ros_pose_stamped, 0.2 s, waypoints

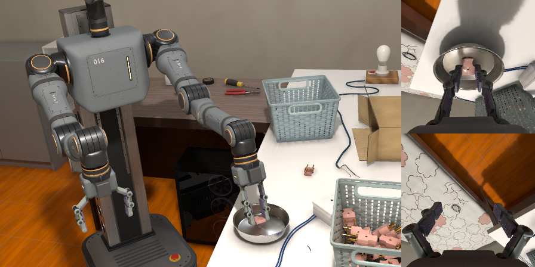R 641 -216 110, 0 0 -100, 0 100 0, 106. L 750 159 43, 34 -3 -94, 9 100 0, 29. Camera 1676 -406 806, -82 38 -42, 45 89 -9
right_pose: {position: {x: 0.6411, y: -0.2163, z: 0.1105}, orientation: {x: 0.000, y: -1.000, z: 0.000, w: 0.001}}
right_gripper: {position: 0.1060}
left_pose: {position: {x: 0.7504, y: 0.1592, z: 0.0429}, orientation: {x: 0.042, y: 0.984, z: -0.006, w: 0.173}}
left_gripper: {position: 0.0289}

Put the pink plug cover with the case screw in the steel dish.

right_pose: {position: {x: 0.6410, y: -0.2167, z: 0.1105}, orientation: {x: 0.000, y: -1.000, z: 0.000, w: 0.000}}
left_pose: {position: {x: 0.7508, y: 0.1599, z: 0.0404}, orientation: {x: 0.041, y: 0.984, z: -0.006, w: 0.173}}
left_gripper: {position: 0.0212}
